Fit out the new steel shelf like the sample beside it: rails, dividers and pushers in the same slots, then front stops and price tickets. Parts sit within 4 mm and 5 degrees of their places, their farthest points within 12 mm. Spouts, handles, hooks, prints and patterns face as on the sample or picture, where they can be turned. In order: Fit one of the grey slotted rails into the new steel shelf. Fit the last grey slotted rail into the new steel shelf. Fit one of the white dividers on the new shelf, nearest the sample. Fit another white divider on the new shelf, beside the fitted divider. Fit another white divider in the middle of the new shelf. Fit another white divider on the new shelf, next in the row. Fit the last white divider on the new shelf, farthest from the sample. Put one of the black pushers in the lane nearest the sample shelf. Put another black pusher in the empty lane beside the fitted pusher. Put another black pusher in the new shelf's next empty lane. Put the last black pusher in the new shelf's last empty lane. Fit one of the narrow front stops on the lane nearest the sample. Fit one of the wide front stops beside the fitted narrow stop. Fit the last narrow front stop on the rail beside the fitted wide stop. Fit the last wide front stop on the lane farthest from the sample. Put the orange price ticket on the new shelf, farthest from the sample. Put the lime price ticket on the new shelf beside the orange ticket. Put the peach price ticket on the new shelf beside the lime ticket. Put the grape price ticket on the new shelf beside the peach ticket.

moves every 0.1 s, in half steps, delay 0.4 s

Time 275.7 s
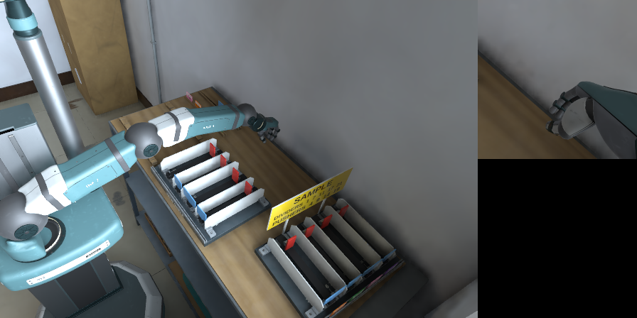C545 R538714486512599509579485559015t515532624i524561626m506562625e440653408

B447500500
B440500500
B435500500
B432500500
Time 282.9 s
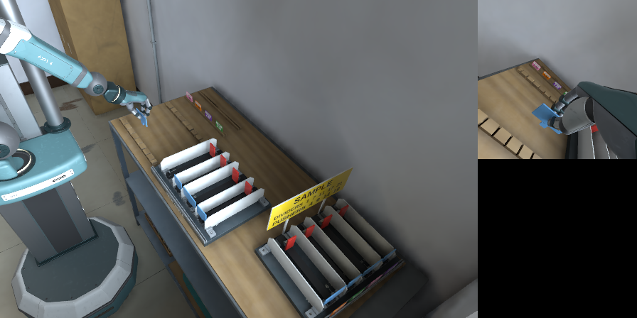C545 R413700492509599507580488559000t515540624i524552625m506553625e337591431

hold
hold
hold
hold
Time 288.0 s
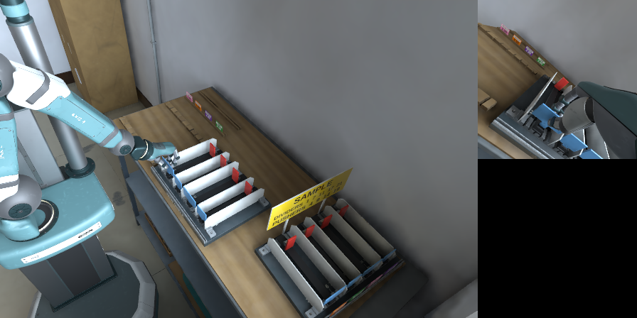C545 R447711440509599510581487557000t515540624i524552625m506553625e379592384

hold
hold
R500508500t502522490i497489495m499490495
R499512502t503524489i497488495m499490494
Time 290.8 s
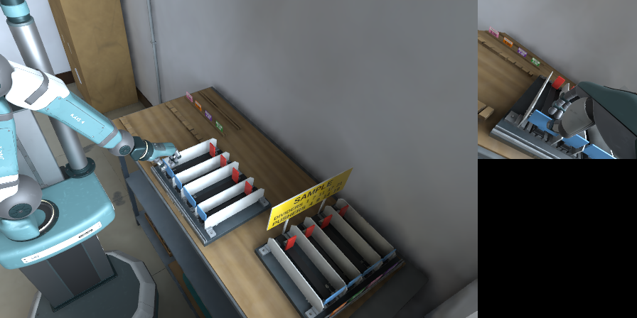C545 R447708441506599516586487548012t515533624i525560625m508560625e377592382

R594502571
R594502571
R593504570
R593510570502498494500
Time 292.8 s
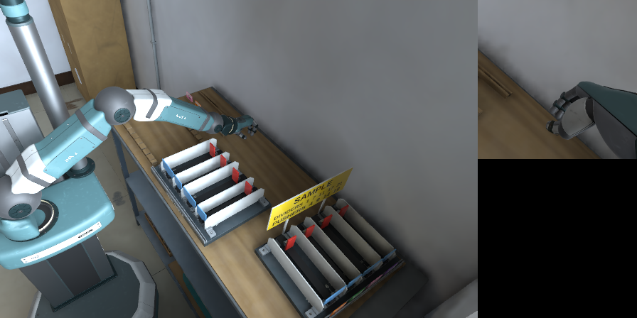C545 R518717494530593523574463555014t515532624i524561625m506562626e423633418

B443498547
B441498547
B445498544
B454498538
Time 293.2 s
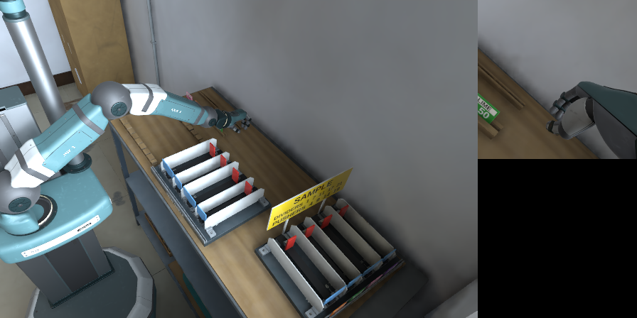C545 R504717512528593525571463560014t515532624i524561625m506562626e412633434

B467499527
B483499513
R504498495500500500500 B490500498
B484500487
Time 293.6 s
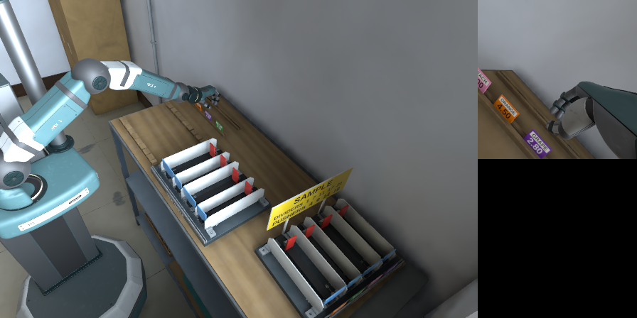C545 R471717549525593528562463569014t515532624i524561625m506562626e390633458

B468500475
R493500505 B454501467
B444502459
B441502456
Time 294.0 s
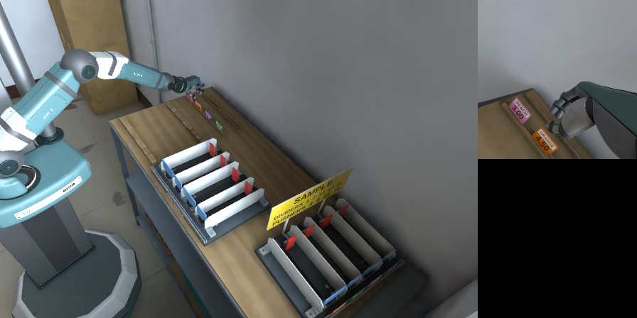C545 R462717557524593528560463571014t515532624i524561625m506562626e385633463

B442502459
B449502463
B460501471
B474501482
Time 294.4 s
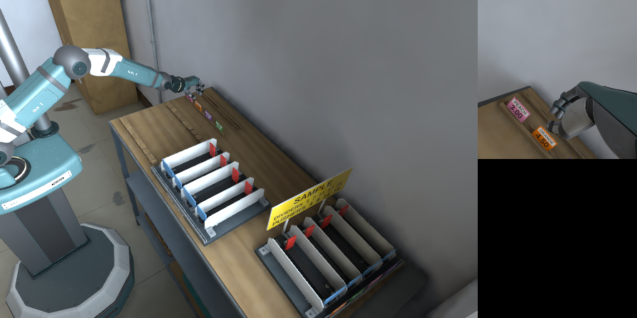C545 R460717557526593526566463565014t515532624i524561625m506562626e377633469

R500500500
hold
hold
hold
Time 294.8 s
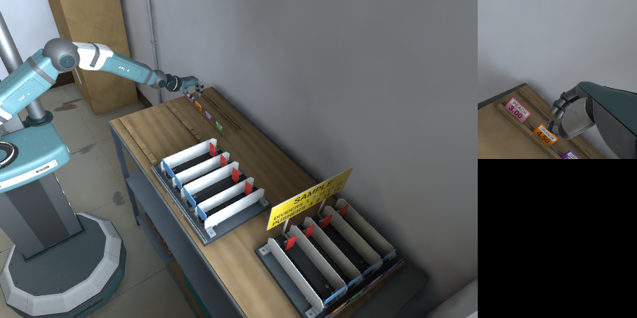C545 R459717556529593523572463558014t515532624i524561625m506562626e367633477

hold
hold
hold
hold
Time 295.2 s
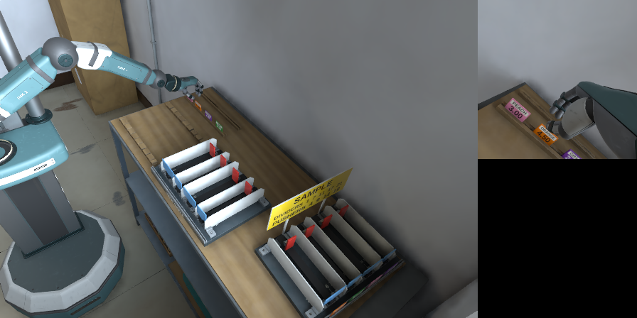C545 R459717556529593523573463557014t515532624i524561625m506562626e365633479

hold
hold
R513514487500502500500
R525530476500504500500
R522544479500504500500
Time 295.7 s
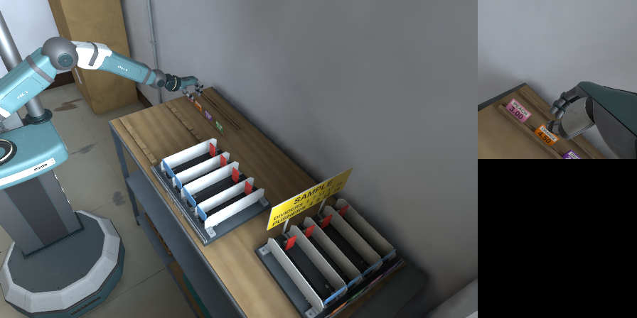C545 R459717557529593523573463557014t515532624i524561625m506562626e365633479

R508548491
R500532497
hold
hold
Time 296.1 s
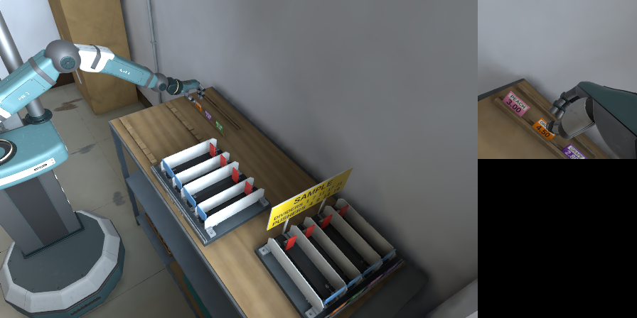C545 R462721554530593522574463556014t515532624i524561625m506562626e367635478

hold
R500500500
hold
hold
Rt500504501i500495500m500494500
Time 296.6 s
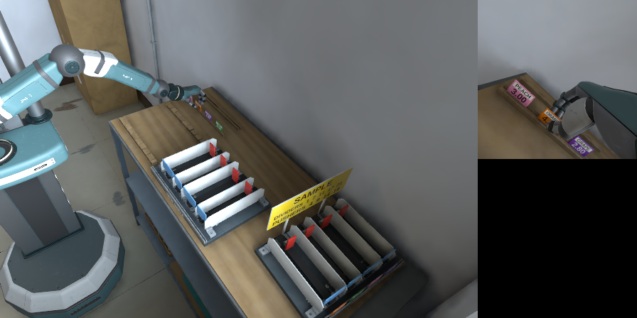C545 R462727553530593522574463555014t515532624i524561625m506562626e369639479

hold
Rt500505500i500495500m500494500
Rt500506500i500494500m500494500
Rt500506500i500494500m500494500
Rt500506500
Rt501506498i499498499m500497498
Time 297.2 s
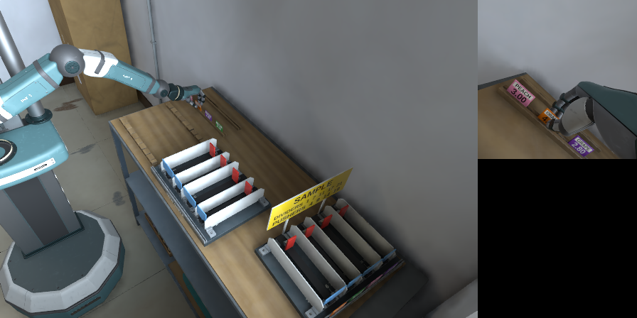C545 R462727553530593522574463555007t515535625i524557626m506557626e369639479

Rt501511495i499496497m499495496
Rt502516493i498494497m499493495
Rt502515494
Ri498493498m500492497
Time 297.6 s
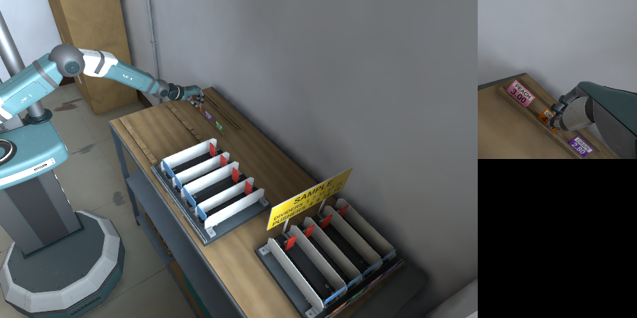C545 R462727553530593522574463555000t515539626i524553626m507553627e369639479

hold
Rm499492496
R500494500
R498464499
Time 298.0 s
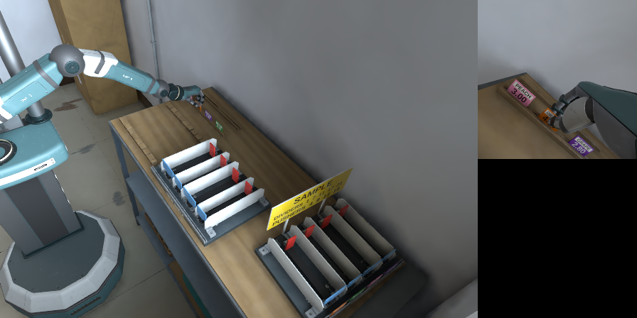C545 R462727553530593522574463556000t515540624i523553625m506553625e369639479

R491436492
R459438472
R426464448
R408480436499500502500
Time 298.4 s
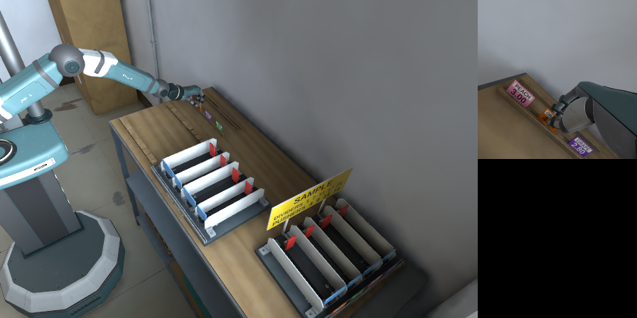C545 R462726553530593522574463556000t515540624i523552625m506552626e369639479

R405488433
R403490432499500504500
R402490433
R402488433
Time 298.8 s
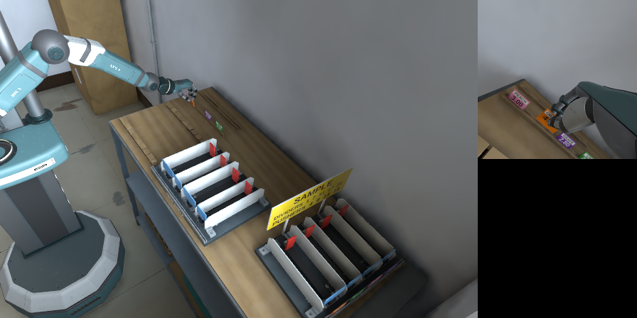C545 R452715546530593523574462555000t515540624i523552626m506552625e363625475

R403490432
R403490432497500503500
R402490433
R402488433499500504500
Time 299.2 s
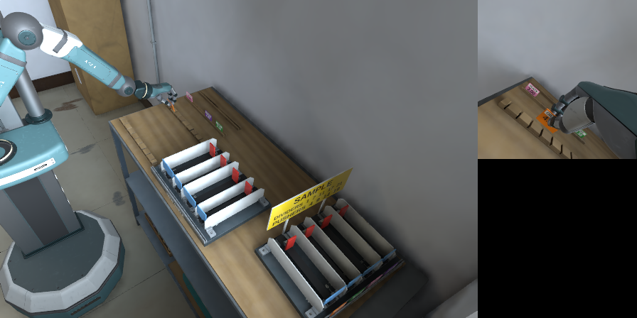C545 R432713532529593523575463555000t515540624i523552625m506552625e352611467

R404490435
R416490442
R431492455
R459496474499500502500
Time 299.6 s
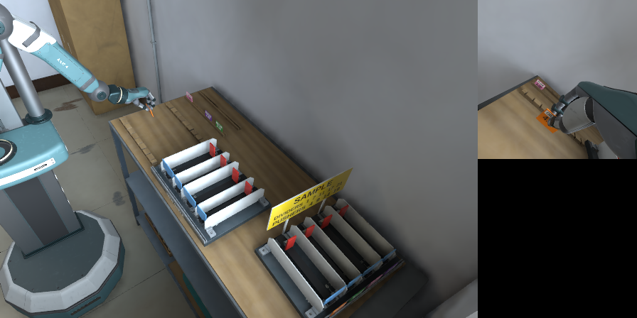C545 R412711518528593522575465556000t515540624i523552625m506552625e340601458

hold
R498502499499500502500
hold
R500500500
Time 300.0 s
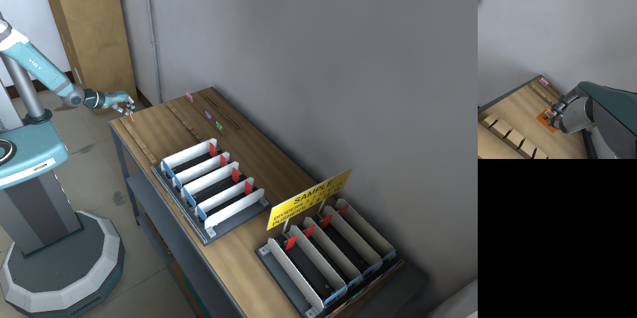C545 R396709507527594523575465556000t515540624i523552625m506552625e328594449

hold
B503500496
B512500484
B526499466
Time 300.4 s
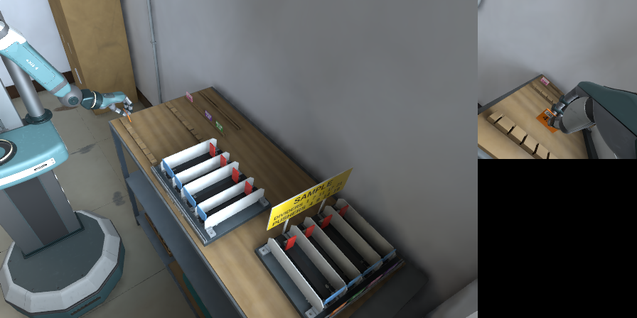C545 R395709507526594522575466556000t515540624i523552625m506552625e326594448

B539498444
R502500494t501515494m499494497 B548496429
B553495422
R498498499 B555495421
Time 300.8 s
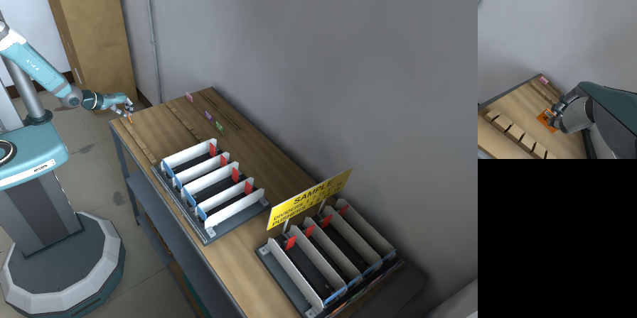C545 R399709501527594521577466554000t515540624i523552626m506552625e329594443

B554495426
B548495435
B538496448
B526497466
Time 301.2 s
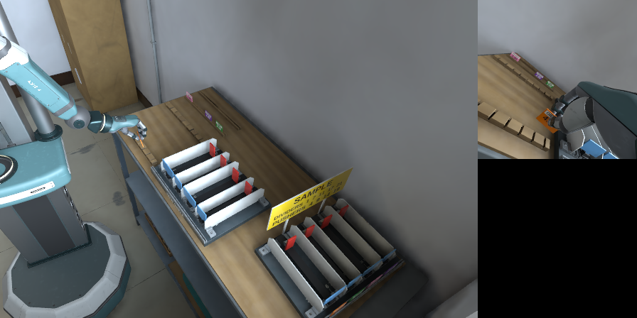C545 R418709467530594517585466540000t514540624i523552625m506552625e338594426

R499500504 B513498486
R499500504 B509498506
B517498525
B532499543
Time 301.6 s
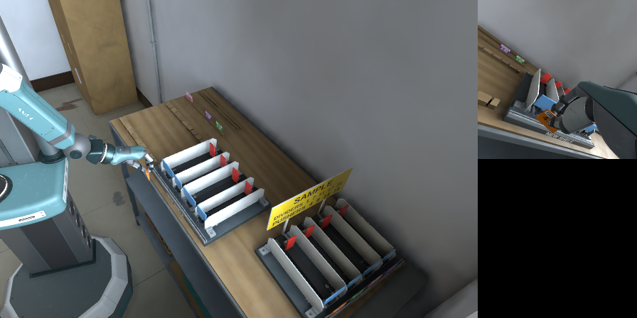C545 R431709431532594512591466525000t514540624i523552625m506552625e345594403

R502500494 B545500560
R500500500 B553502571
B556502575
B555503574
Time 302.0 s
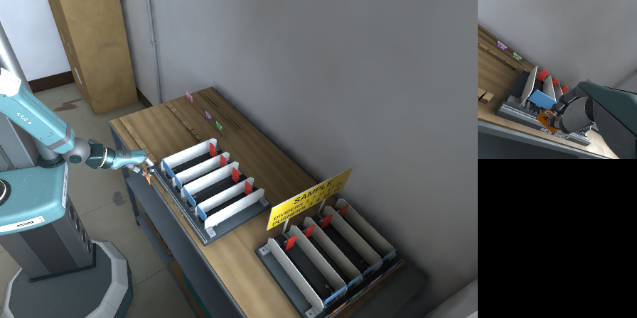C545 R432709428532594512590466527000t514540624i523552625m506552625e346594397

R500500500500500500500 B550502568
B540502556
B528501540
R499500502 B514500523
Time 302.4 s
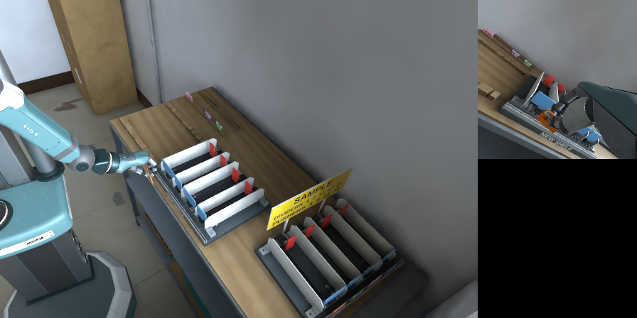C545 R434709428529594518584466543000t514540624i523552625m506552625e355594383

R500500500
hold
hold
hold
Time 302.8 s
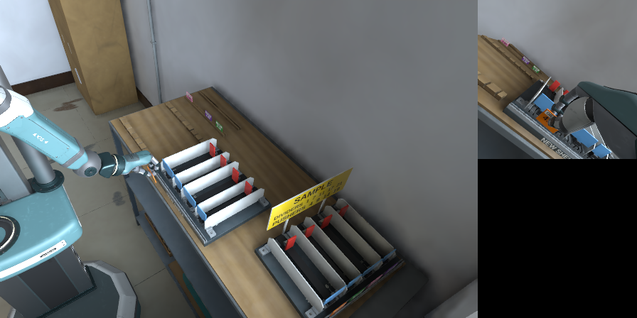C545 R434709430526594522577466555000t514540624i523552625m506552625e364594373

hold
hold
hold
hold
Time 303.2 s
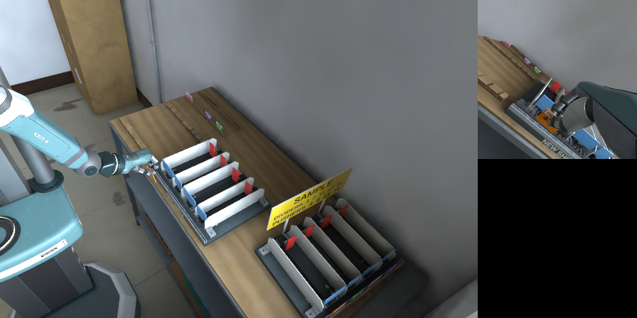C545 R434709430526594522576466555000t514540624i523552625m506552625e364594372

hold
hold
R510518510498498499500
R520534524497496497500
R526544529497496497500t500515495
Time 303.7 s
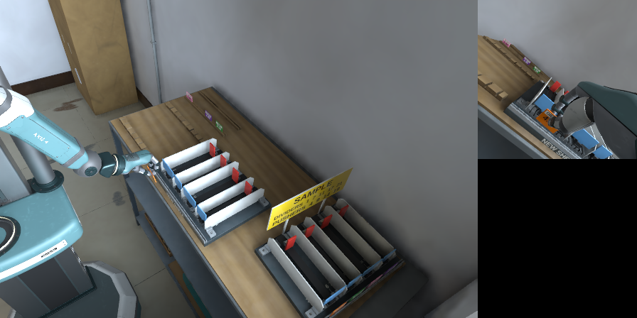C545 R434709430526594522576466555000t514540624i523552625m506552625e364594372

R523538526498496496500
R511522514
hold
R500500500500500500500
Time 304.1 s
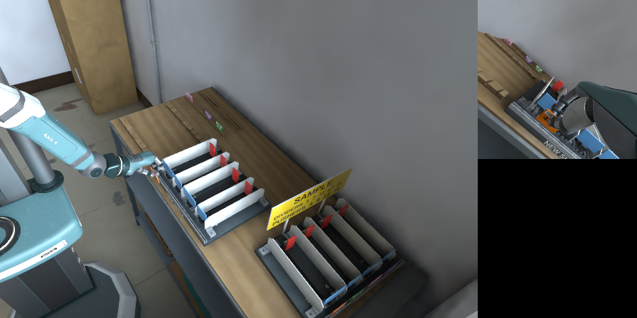C545 R438715434527594521575466557000t514540624i523552625m506552625e372597378

hold
hold
hold
hold
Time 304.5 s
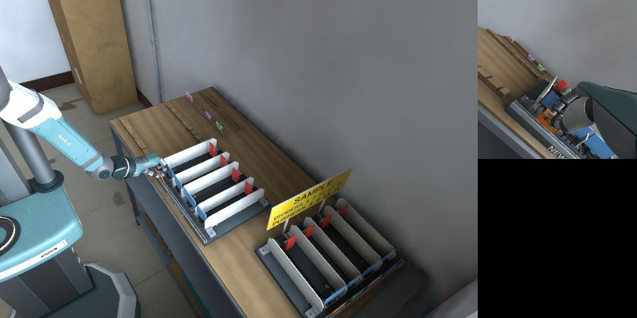C545 R439717436528594521574465558000t514540624i523552625m506552625e375599381

R498502499502502501500
R498504499
R500506500502502501500
R502508501
R502508501
R502508501
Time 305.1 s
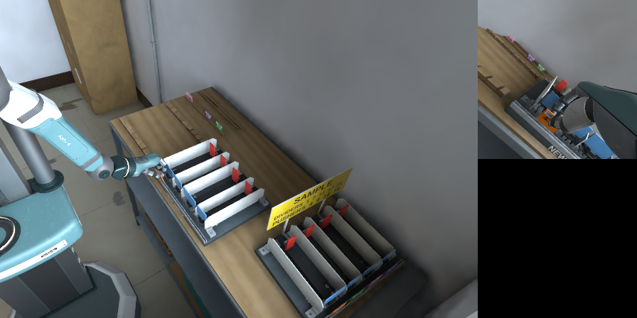C545 R439718435527594521574465558000t514540624i523552625m506552625e375599381

R502510501506500492500
R502512501513502487500
R502518501515502484500t501515494m500495498
R502520501513500484500
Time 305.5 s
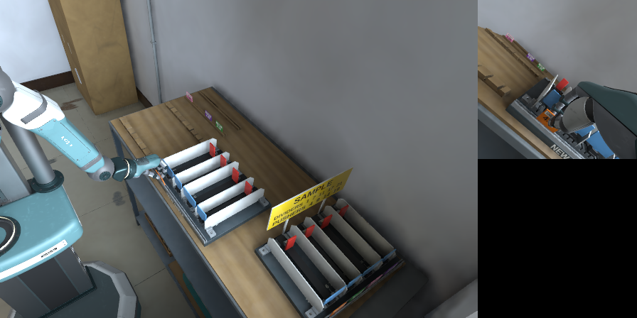C545 R440719436527594522575466557000t514540624i523552625m506552625e377600382

R500516500508500491500
hold
Rt501513495i498491496m500492496
hold
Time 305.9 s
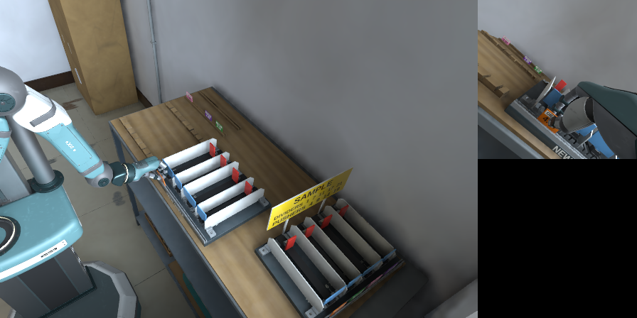C545 R440721436534590528572456554000t514540624i523552626m506552626e381603385

hold
R502502501t501506498i499496498m499496498
R500502500t500500501i500500501m499500500
R500500500t500498500i500502500m500502500
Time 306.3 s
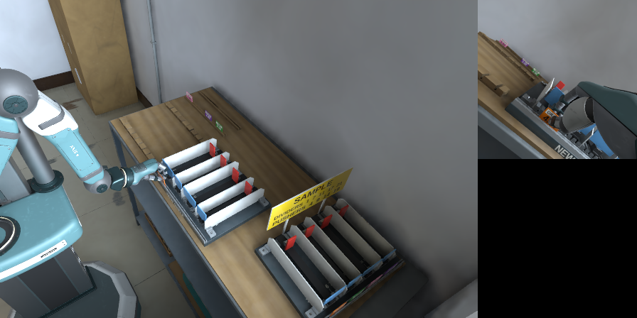C545 R440723436538587531570452552000t514541624i523553626m507553626e384605388

R497494500t500496500i500504500m500504500
R496472499499500502500t500493499i500508499m500508499
R494444495497500503500t501492500i500506499m500506499
R497416497492500509500t501496500
R506404505487500516500i501500500m500500499
R539428529489500514500i500499500m500499500
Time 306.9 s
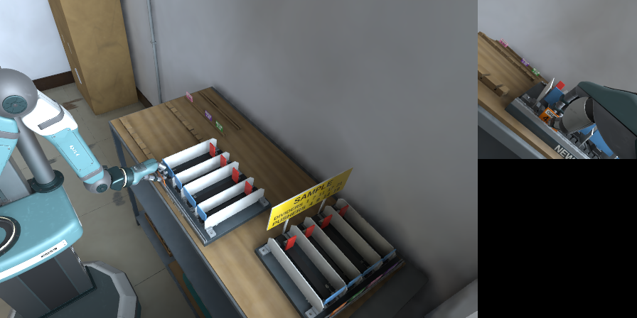C545 R440722436537588531570452552002t514539624i523556626m506556626e383605387

R571464552
R592492567
R594500568
R592498567
